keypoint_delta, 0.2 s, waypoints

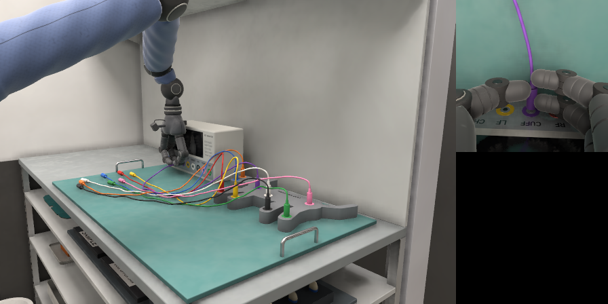R -185 295 1268, 1 100 1, -60 0 80, 1, tips 0 -13 159, 15 8 161, -15 14 160. Base. Camera 1230, 0 19 98, 100 0 0

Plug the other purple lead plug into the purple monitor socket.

R510496506498500505503500498t500520486i500482489m500484491 B500500500
